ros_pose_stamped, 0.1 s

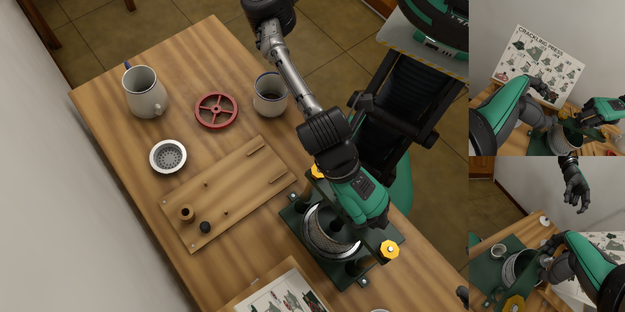R 508 17 257, 0 0 -100, 8 100 0, 43, tips 15 18 124, 23 76 125, 6 76 125, -10 40 66, -21 39 60. L 528 209 322, 15 -89 -42, -99 -17 0, 53, tips 14 -13 125, 23 -80 126, 6 -81 126, -10 -40 66, -21 -39 60. Base. Camera 791 -35 917, -33 -27 -91, -58 81 -3
right_pose: {position: {x: 0.5081, y: 0.0174, z: 0.2568}, orientation: {x: 0.039, y: 0.999, z: 0.002, w: 0.001}}
right_gripper: {position: 0.0426}
right_thumb: {thumb_x: 0.0151, thumb_y: 0.0182, thumb_z: 0.1242}
right_index: {index_x: 0.0234, index_y: 0.0758, index_z: 0.1251}
right_middle: {middle_x: 0.0064, middle_y: 0.0757, middle_z: 0.1250}
right_ring: {ring_x: -0.0097, ring_y: 0.0404, ring_z: 0.0663}
right_little: {little_x: -0.0214, little_y: 0.0386, little_z: 0.0598}
left_pose: {position: {x: 0.5281, y: 0.2093, z: 0.3219}, orientation: {x: 0.645, y: -0.545, z: 0.410, w: 0.346}}
left_gripper: {position: 0.0525}
left_thumb: {thumb_x: 0.0144, thumb_y: -0.0128, thumb_z: 0.1246}
left_index: {index_x: 0.0235, index_y: -0.0802, index_z: 0.1259}
left_middle: {middle_x: 0.0064, middle_y: -0.0806, middle_z: 0.1257}
left_ring: {ring_x: -0.0098, ring_y: -0.0404, ring_z: 0.0662}
left_little: {little_x: -0.0210, little_y: -0.0387, little_z: 0.0597}
base: {forward: 0.0000, left: 0.0000, turn_left: 0.000}

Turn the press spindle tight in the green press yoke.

right_pose: {position: {x: 0.5082, y: 0.0174, z: 0.2569}, orientation: {x: 0.039, y: 0.999, z: 0.002, w: 0.001}}
right_gripper: {position: 0.0213}
right_thumb: {thumb_x: 0.0151, thumb_y: 0.0301, thumb_z: 0.1242}
right_index: {index_x: 0.0234, index_y: 0.0644, index_z: 0.1251}
right_middle: {middle_x: 0.0063, middle_y: 0.0643, middle_z: 0.1250}
right_ring: {ring_x: -0.0097, ring_y: 0.0405, ring_z: 0.0664}
right_little: {little_x: -0.0213, little_y: 0.0386, little_z: 0.0598}
left_pose: {position: {x: 0.5283, y: 0.2094, z: 0.3218}, orientation: {x: 0.645, y: -0.544, z: 0.410, w: 0.346}}
base: {forward: -0.0001, left: 0.0000, turn_left: 0.000}
